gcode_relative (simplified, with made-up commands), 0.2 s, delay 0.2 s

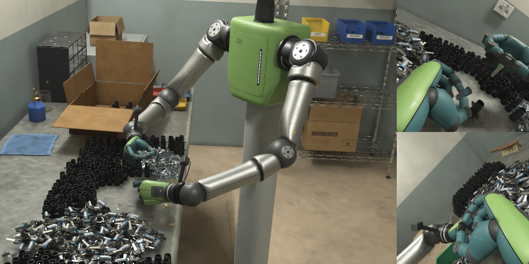R 572 50 169, -19 97 -14, 98 20 3, 8, tips 17 30 107, 18 62 108, 6 45 64, -10 42 57, -22 42 52. L 587 53 74, -34 -85 -40, -91 41 -10, 1, tips 18 -34 106, 19 -57 107, 7 -45 63, -10 -42 56, -22 -42 51. Camera 1420 1349 865, -59 -73 -36, -79 61 4

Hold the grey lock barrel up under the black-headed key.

T1 G91 G1 X0.0 Y0.0 Z0.0 A0.0 B0.0 C0.0 S0.0
T2 G91 G1 X-5.3 Y-8.8 Z10.5 A-7.3 B4.3 C1.2 S0.0
